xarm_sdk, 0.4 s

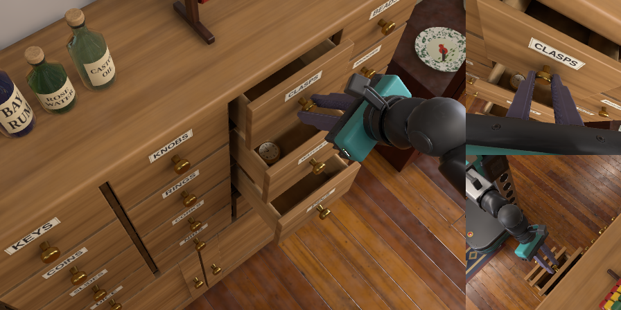R 39 798 1086, 0 71 -71, 96 21 21, 27. Camera -341 519 1785, 28 37 -89, 79 -61 -1
arm.set_servo_cartesian([38.9, 798.2, 1086.4, 163.8, -42.7, 113.4])
arm.set_gripper_position(179)

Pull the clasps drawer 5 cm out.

arm.set_servo_cartesian([37.8, 789.2, 1086.2, 163.8, -42.7, 113.4])
arm.set_gripper_position(345)
